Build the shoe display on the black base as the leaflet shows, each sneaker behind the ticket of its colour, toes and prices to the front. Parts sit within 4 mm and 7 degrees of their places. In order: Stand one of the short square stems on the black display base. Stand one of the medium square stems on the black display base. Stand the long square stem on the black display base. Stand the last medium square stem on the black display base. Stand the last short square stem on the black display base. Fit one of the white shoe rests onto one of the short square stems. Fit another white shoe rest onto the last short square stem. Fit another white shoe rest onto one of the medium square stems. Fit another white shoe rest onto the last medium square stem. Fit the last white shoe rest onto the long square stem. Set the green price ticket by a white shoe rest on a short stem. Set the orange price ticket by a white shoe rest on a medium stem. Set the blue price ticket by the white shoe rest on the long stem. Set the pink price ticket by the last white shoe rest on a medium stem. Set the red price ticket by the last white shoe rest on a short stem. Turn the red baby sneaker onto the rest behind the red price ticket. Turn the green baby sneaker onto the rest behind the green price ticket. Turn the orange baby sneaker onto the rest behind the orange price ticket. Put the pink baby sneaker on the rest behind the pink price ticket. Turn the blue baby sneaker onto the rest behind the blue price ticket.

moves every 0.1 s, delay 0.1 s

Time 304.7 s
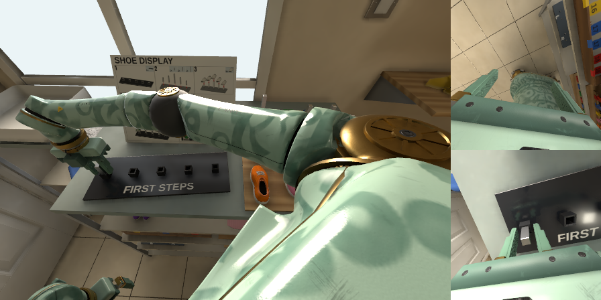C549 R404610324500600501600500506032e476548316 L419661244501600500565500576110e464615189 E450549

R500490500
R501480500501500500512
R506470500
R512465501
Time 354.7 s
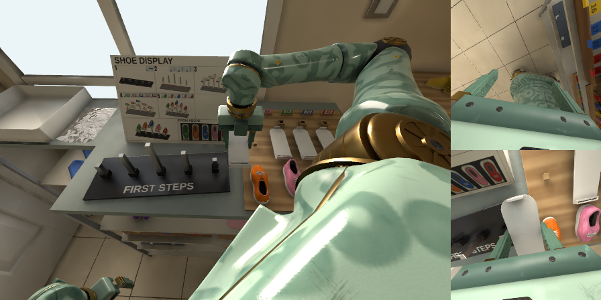C549 R507592334500600502600500499057e581536341 L419661244500600500565500576110e464615189 E450549

R446481497
R446481497500499500500
R446480497500498500500
R446481497
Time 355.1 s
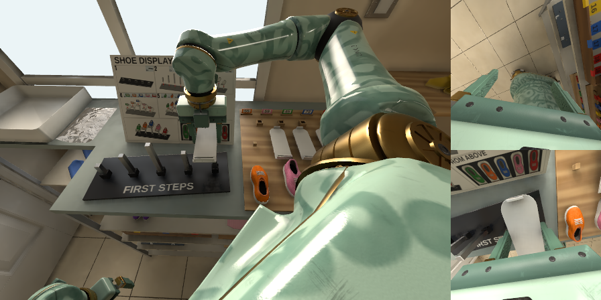C549 R484583333501600502600499500057e557526350 L419661244500600500565500576110e464615189 E450549

R446481497500499501500
R446482496
R446483496500499501500
R444488495
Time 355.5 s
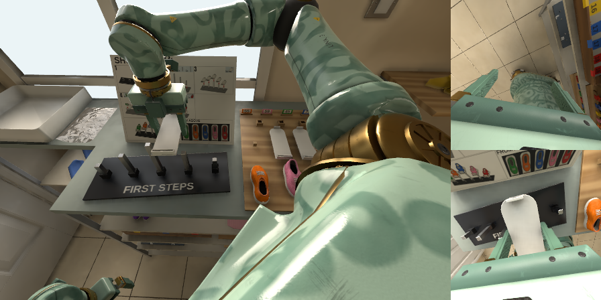C549 R464576332501600501600499501057e533520351 L419661244500600500565500576110e464615189 E450549

R444494495500499501500
R444502494500498501500
R445509494
R447517494501499501500
